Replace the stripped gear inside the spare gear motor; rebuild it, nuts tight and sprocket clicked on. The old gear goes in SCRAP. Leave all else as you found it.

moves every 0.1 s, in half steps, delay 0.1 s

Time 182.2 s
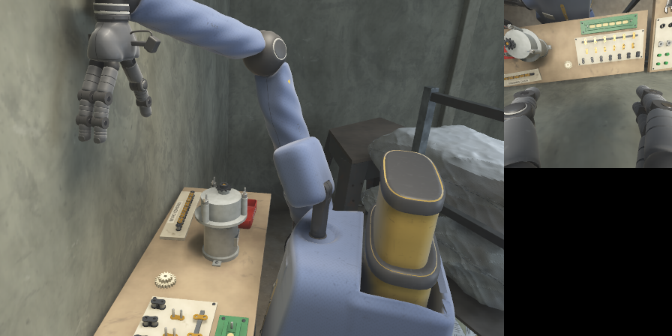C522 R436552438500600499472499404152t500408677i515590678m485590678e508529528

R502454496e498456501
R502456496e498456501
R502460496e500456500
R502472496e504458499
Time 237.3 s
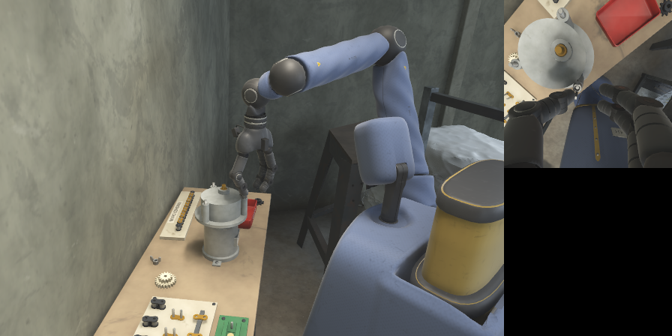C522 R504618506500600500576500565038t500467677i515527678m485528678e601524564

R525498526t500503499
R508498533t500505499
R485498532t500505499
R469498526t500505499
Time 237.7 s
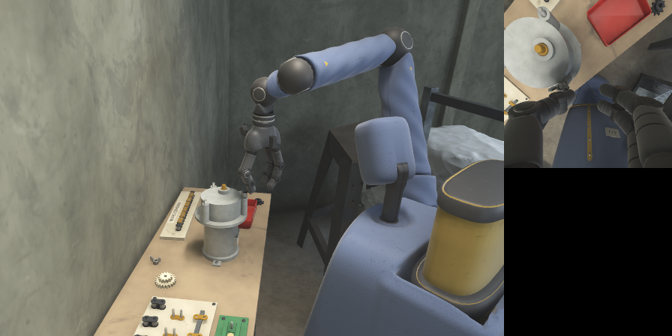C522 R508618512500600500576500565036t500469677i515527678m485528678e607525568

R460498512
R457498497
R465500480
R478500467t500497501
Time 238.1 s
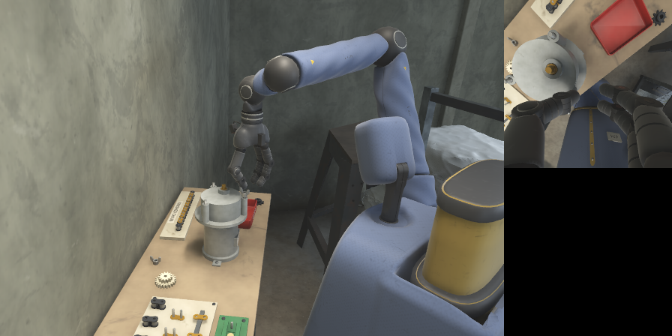C522 R500618514500600500576500565030t500475675i515527678m485528678e602525566

R498500461t500496502
R515500461t500495502
R528502469t500495501e513500505
R535504481
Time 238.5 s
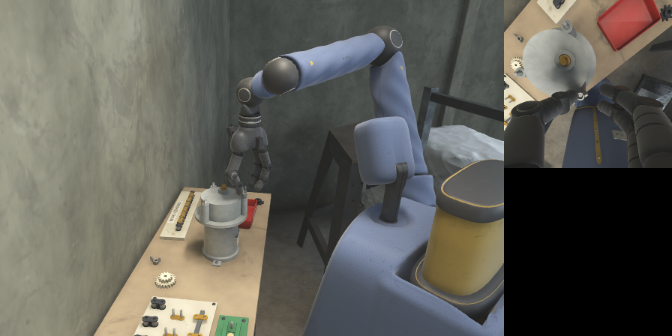C522 R500618507500600500576500565034t500471677i515527678m485527678e598524564

R532502493
R521502503t500501500i500497500m500497501
R496500491t500504499i500497499m500499500
R476498475t500508498i500495499m500496499
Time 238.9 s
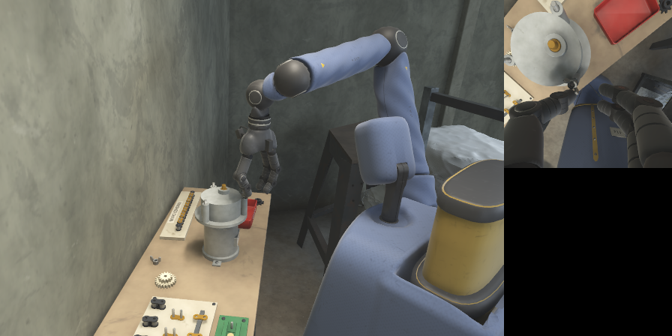C522 R505619506500600500576500565034t500470677i515526678m485527678e602525566

R476498475t500511497i500493498m500493498
Rt500510497i500493498m500493498
Rt500498501i500502501m500501501
Rt500498502i500500501m500500501
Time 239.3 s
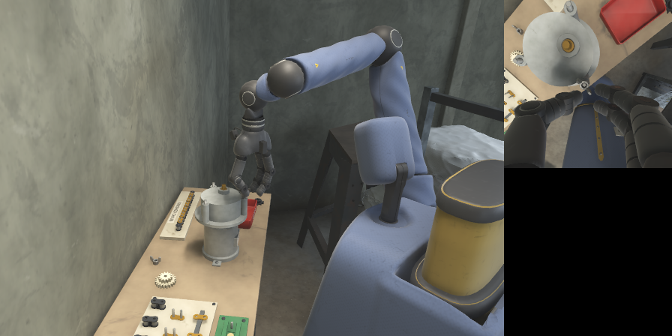C522 R502619503500600500576500565016t500481674i515519676m485520676e598524564

Rt500500502i500499501m500498501
Ri500496501
Rt500504501i500496501m500496501
Rt500504500i500496500m500496500
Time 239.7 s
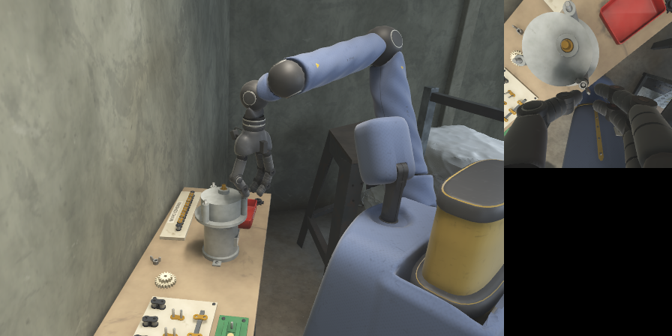C522 R502619503500600500576500565017t500480676i515519678m485519678e598524564

Rt500505500i500494500m500495500
Rt500505500i500494500m500495500
Rt500505500i500495500m500495500
Rt500505500i500494500m500495500
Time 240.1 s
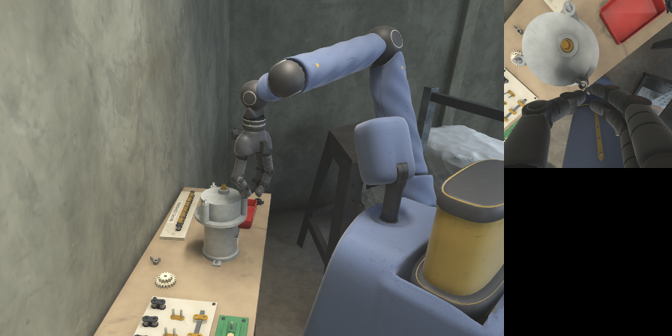C522 R502619503500600500576500565005t500485677i515513678m485514678e598524564

Rt500505500i500494500m500495500
R501498497500498500500t500504500m500495500
R500498500500484500500t500502499i500498499m500498499
R502498503500468500500t500505497i500496497m500497498
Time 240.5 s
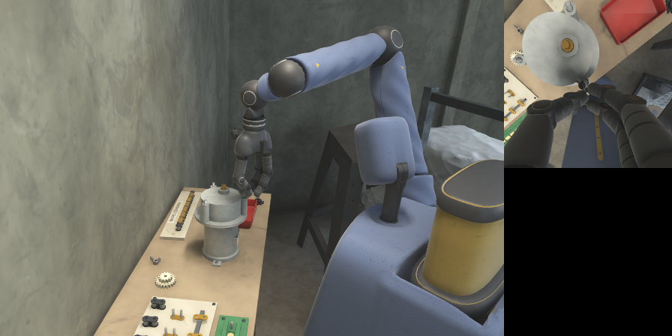C522 R502619503500600500574500567000t500490677i515509679m485508678e598524564

R502498503500462500500t500508496i500493496m500495497
R502498503500462500500e516494492
R501496504500462500500t500507497i500492497
R501492502500466500500
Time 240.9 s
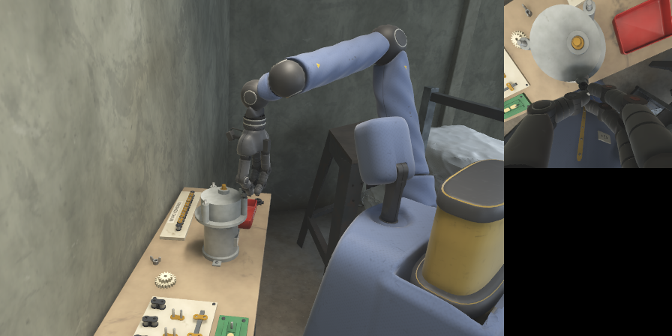C522 R502619504500600500554500584000t500492675i515508678m485506676e601523563

R500486500500480500500m500497499
R501482497
R501478497
R501478497
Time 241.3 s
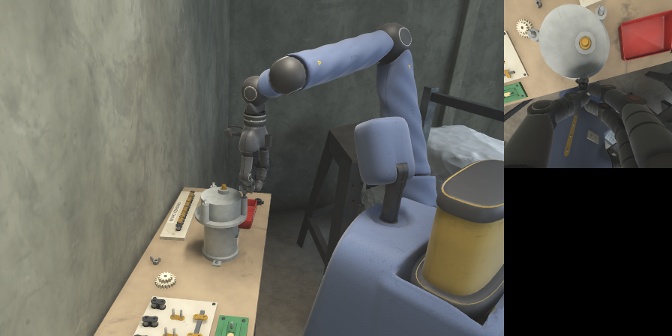C522 R502616505500600499543501591000t500492675i515508678m485505676e603522561

R499484496
hold
hold
hold
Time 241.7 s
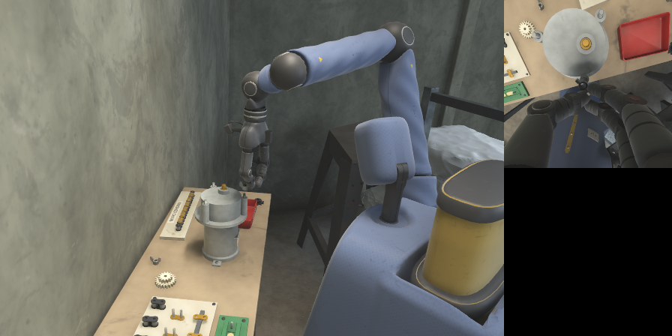C522 R502613505500600499543501590000t500492675i515508678m485505676e604521560

hold
R507500517
R514504539502498499500
R520514554
R521528560500498500500
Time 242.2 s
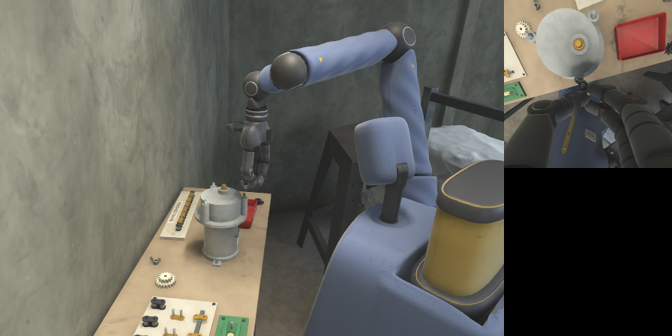C522 R504614509500600500542500591000t500492675i515508678m485505676e607522561

R521546560500498500500e529522546
R519560557500496500500
R517576547503496501500
R514592539503496501500
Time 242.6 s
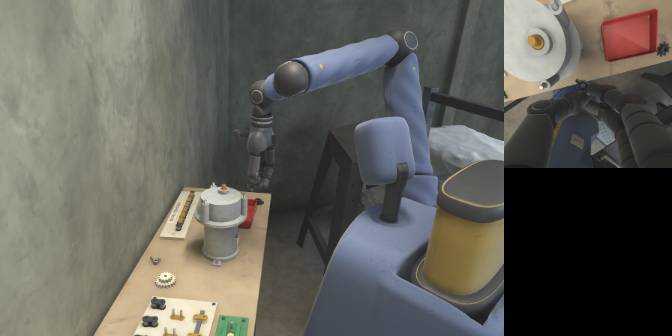C522 R508623522500600499540501591000t500492675i515508678m485505676e612526570

R510602529e482538556
R507606522500498500500e475540553
R506600513500496500500e471538546
R503588505e468534538
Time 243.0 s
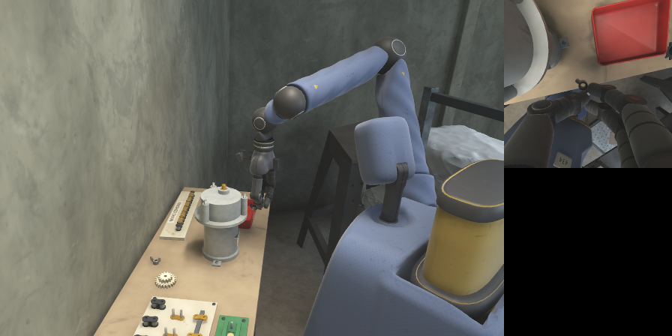C522 R510642529500600500539500592000t500492675i515508678m485505676e608534582

R501572502501498502500e470528530
R502558499e475524524
R502542499e482520520
R502528499t500505498i500494497m500498499e487514513
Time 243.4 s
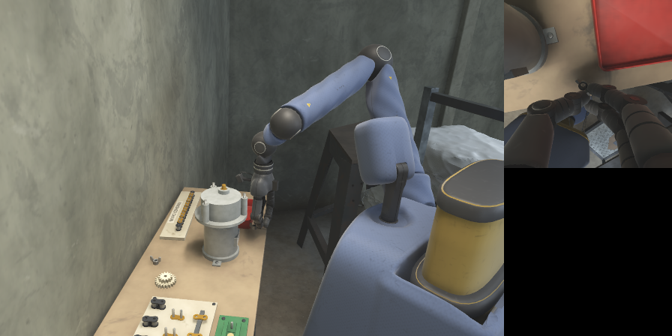C522 R511662531500600500537500593000t500492675i515508678m485505676e601540588

R499518498500498500500t500502499i500498499m500499499
R499512498t500499500i500501500m500501500
Rt500498500i500502500m500502500
R501500497t500497500i500503500m500504500
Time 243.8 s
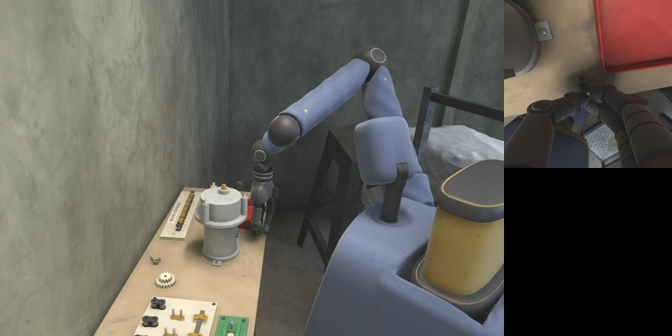C522 R511667531500600500536500593000t500491676i515509678m485505676e598542589

Rt500496500i500504500m500505500
Rt500486500i500513500m500513501
Rt500485501i500514500m500516502
hold
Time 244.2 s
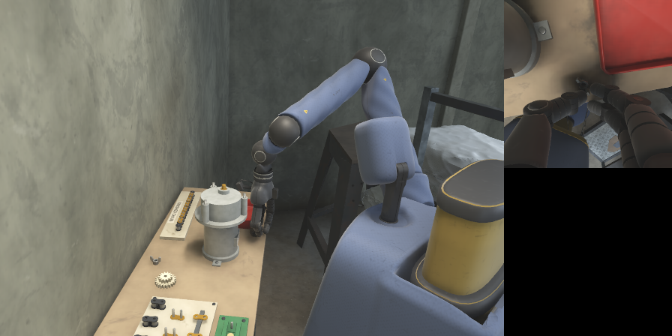C522 R511667531500600500536500593005t500485676i515514678m485512676e598542590

hold
R501476497m500503500
R501452497500502500500t500499500m500502500
R499430496500506500500e538478481
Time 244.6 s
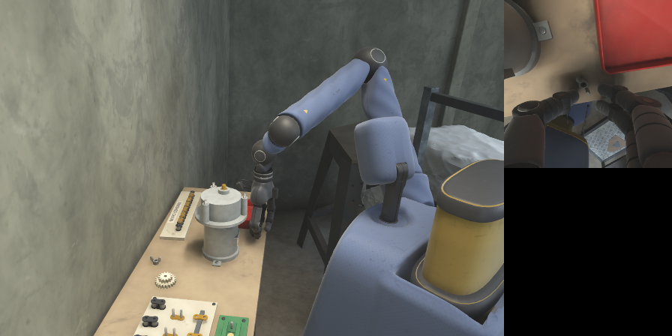C522 R511666531500600500536500593028t500474677i515525678m485524678e599541589

R498416497500510500500e541472475
R497400495500514500500e544468468
R497388495500516500500e542466462
R496388493502516499500e539466457
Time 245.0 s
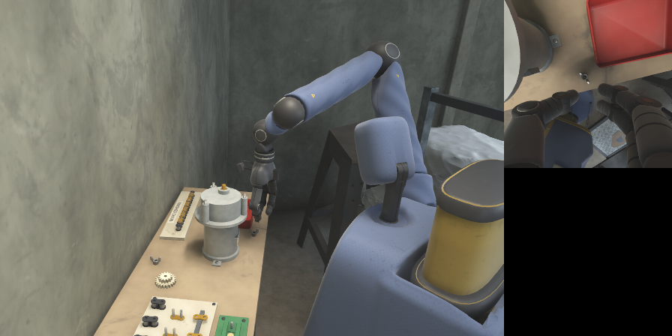C522 R511649531500600500542501591030t500473677i515525678m485525678e608535584

R496392493502516499500e532468454
R496406493502514499500e524472457
R496422493500512500500e519474463
R497442495499508498500
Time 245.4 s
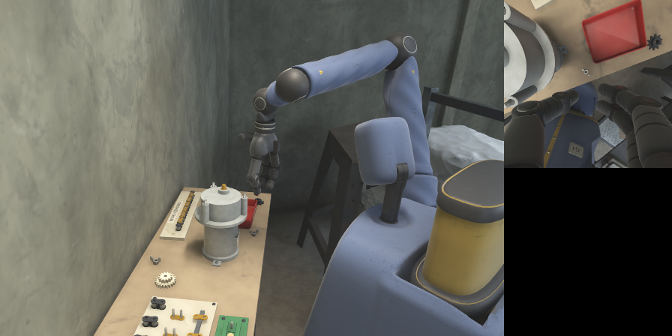C522 R510626530499600500552500585030t500473677i515525678m485526678e615529574

R498458497501506497500
R498476497
hold
R501498497
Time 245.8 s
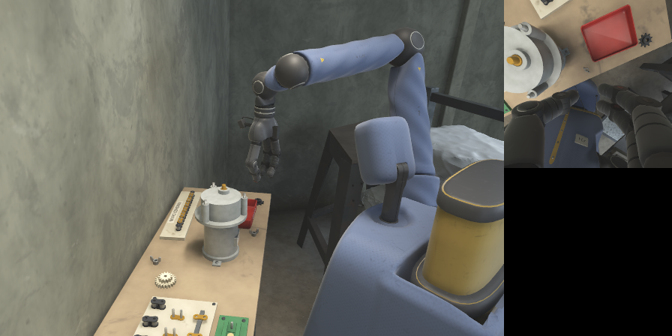C522 R510617530500600500556500583030t500473677i515525678m485526678e617525569

hold
Rt500499500
Rt500490503i500509503m500509503
Rt500470507i500530506m500530506
Rt500454504i500548503m500545503
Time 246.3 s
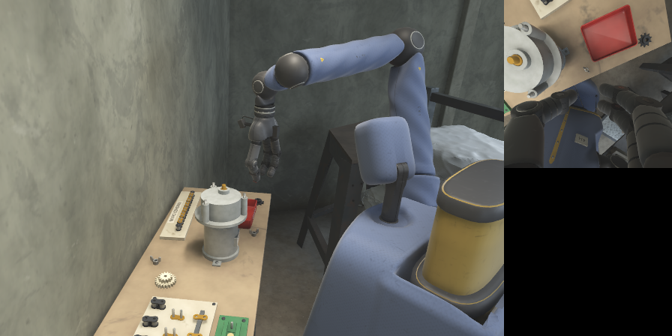C522 R510617530500600500556500583041t500467678i515530680m485531680e617525569

Rt500450498i500549498m500553497
Rt500466494i500537494m500538494
Rt500479494
Ri500509497
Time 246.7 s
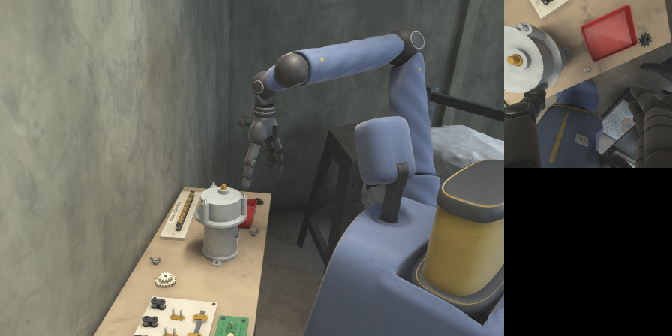C522 R510617530501600500556500583149t500414679i515585680m485586679e617525569

hold
R497498495501502502500t500504500i500497500m500496500
R483496485501508502500t500512500i500488500m500488500
R465494470500514500500t500512500m500488500
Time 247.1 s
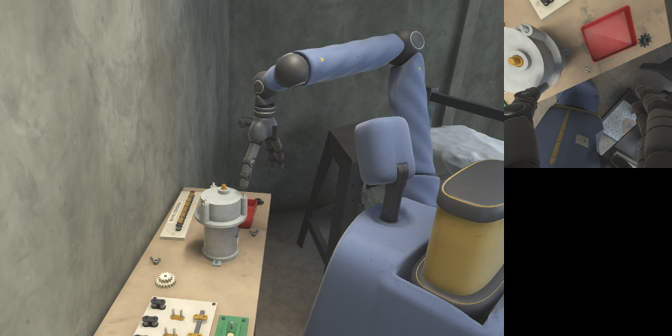C522 R509617529500600500557500582152t500411677i515587679m485587678e617525569

R447494456500522500500t500510499i500490499m500489499
R436492449500526500500t500507500i500497500m500496500
R429490442500530500500t500506500i500496500m500495500e424496469
R424490438500532500500t500497500i500499500m500498500e420496464
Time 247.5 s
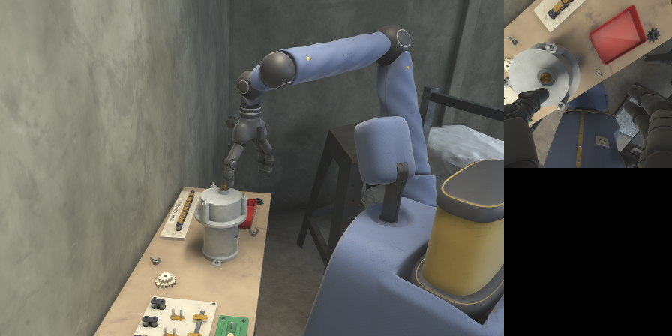C522 R498615520500600500570500571128t500424677i515576678m485574678e605524565

R430492443501530502500t500498501i500495501m500494501e427500467
R440492451499526503500t500502500i500497500m500499500e439502474
R457494461499520503500t500504500i500498500m500498500e454504482
R469496472498514501500t500503499m500501499
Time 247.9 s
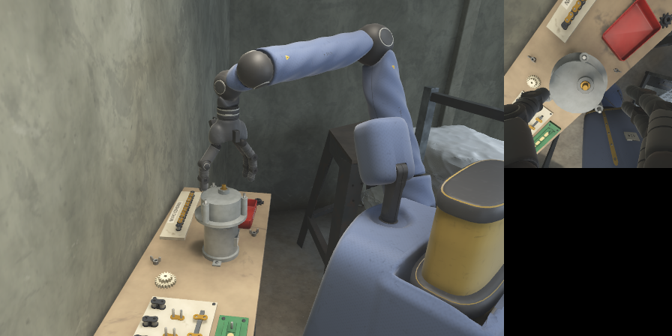C522 R483614510500600500584500555123t500425677i515572679m485571678e589523557

R483498485500508500500t500502500i500499500m500498500
Rt500506501i500495501m500496501
Rt500500499i500500499m500501500
Rt500499499i500501499
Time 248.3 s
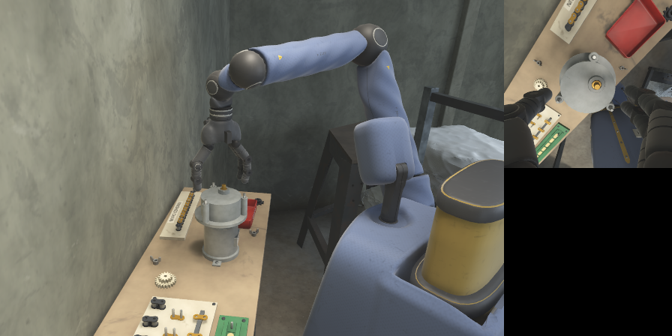C522 R480614507501600500586500551116t500430677i515569679m485568679e584523554

R501500497
R501516497
R501532497500498500500
R501544497
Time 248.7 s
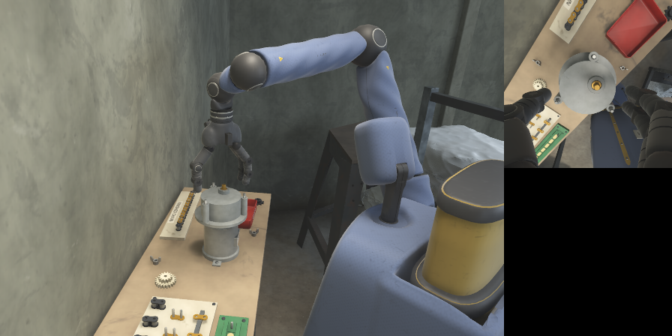C522 R481616507500600500586500551121t500427676i515571678m485571678e584524555

R501546497
R499538496
R499526496
R501518497
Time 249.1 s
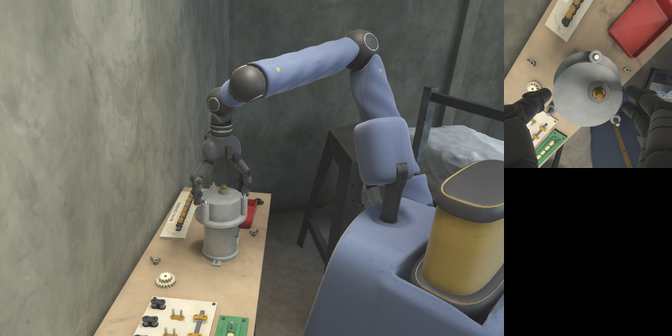C522 R481625507500600500586500552121t500427676i515571678m485571678e580528561

R501512497
R501506497
hold
hold
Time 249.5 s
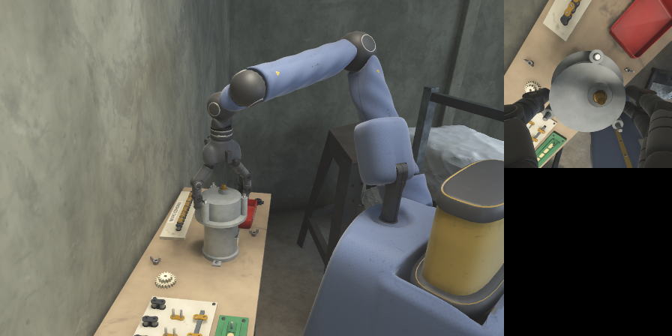C522 R481628507500600500586500552121t500427676i515571678m485571678e579529562

Rt500506500i500494500m500495500
hold
Ri500494500m500495500
Rt500498500i500494500m500495500
Ri500494500m500495500
Rt500499500i500499500m500499500
Rt500512501i500494501m500494501
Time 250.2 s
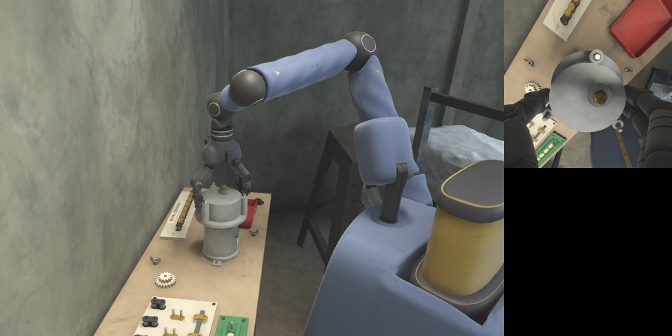C522 R481628507500600500586500552112t500429676i515564678m485564678e579529563

Rt500522501i500485501m500486501
Rt500528500i500478500m500479500
hold
Rt500529499i500476499m500477499
hold
Ri500477499
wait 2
R501478497
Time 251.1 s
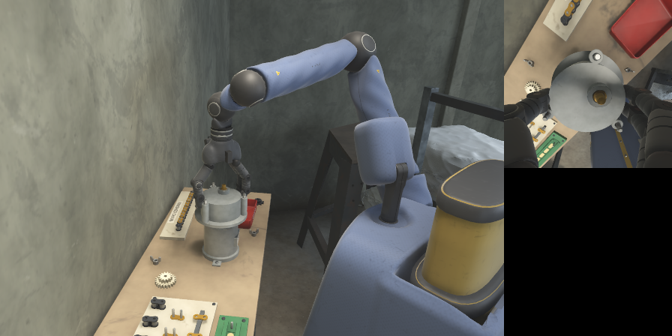C522 R481627507500600500586500552107t500432676i515562678m485562678e579529563

R501458497
R499442496
R499436496e525474466
R501436497e524474464
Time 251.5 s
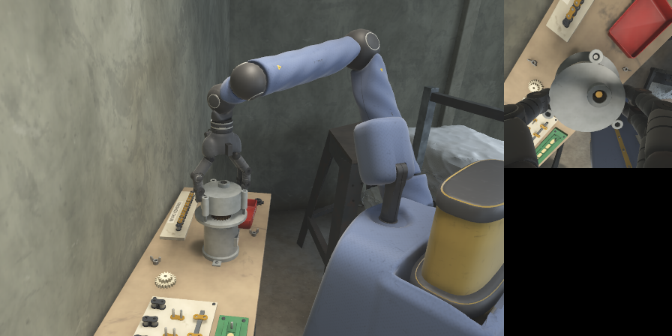C522 R481621507500600500586500552107t500432677i515562678m485562678e581527559

R501438497e521476464
R499440496500504500500e519480463
R501444487500508500500
R508458468500516500500
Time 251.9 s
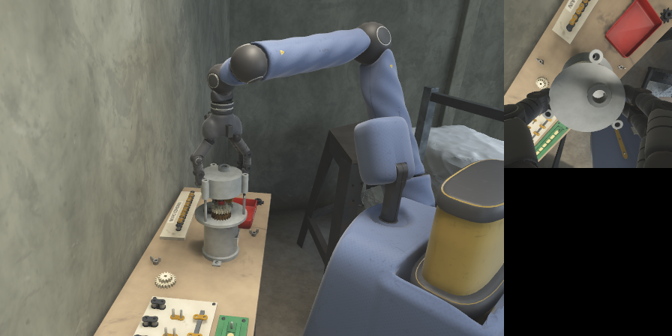C522 R481608507500600500586500551107t500432677i515562678m485562678e586521552

R512478446503526501500
R517496426502534499500e483500490
R520508414500538500500e490496485
R520524414500540500500e482504495
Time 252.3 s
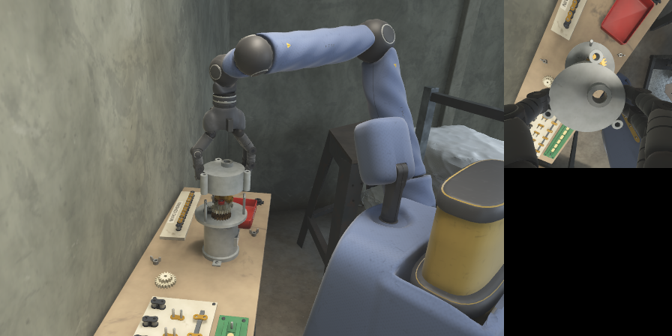C522 R483603497500600500594500535107t500432677i515562678m485562678e585520547

R521538416500540500500e463516513
R516556427498540501500e445530530
R515570437498542501500e435538536
R513584448497544499500e426546540
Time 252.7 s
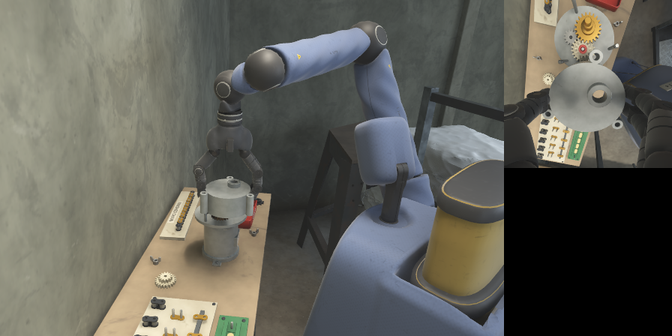C522 R487611480500600501600500505107t500432677i515562678m485562678e579522548

R510592454497546499500e420552539
R509604463500548500500e418558539
R507610471500550500500e418562536
R505604479498548501500e426560533
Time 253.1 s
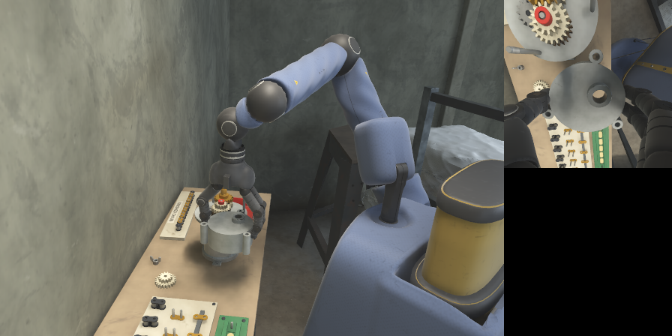C522 R489632471500600501596500471107t500432677i515562678m485562678e562532555

R504594488497542499500e437556528
R503578493497536499500e447548521
R501562494500528500500e458540516
R502544496500518500500e471528510
